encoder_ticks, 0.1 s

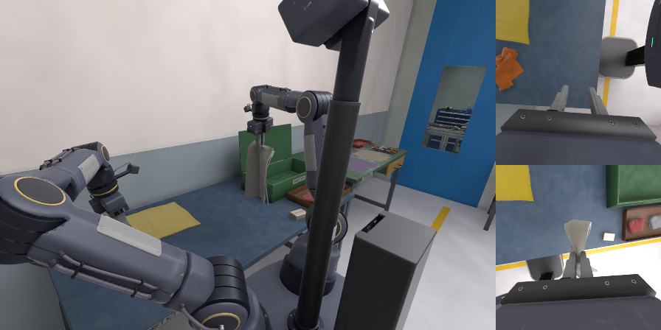R joints -34 23 -53 69 -10 84 -15, 490 -367 1227, 9 -18 -98, -2 -98 17, 7. L joints 54 35 75 95 -39 79 -63, 451 234 1092, 0 -26 -96, -100 1 0, 38. Torso joints 570. Base. Camera -239 452 1523, 66 -68 -33, -70 -71 6
1666,2304,1448,2829,1936,3002,1878,7,2660,2449,2899,3128,1601,2949,1331,38,570,0,0,2048

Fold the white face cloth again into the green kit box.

1664,2305,1447,2829,1934,3000,1881,5,2660,2449,2899,3128,1601,2949,1331,38,570,0,0,2048
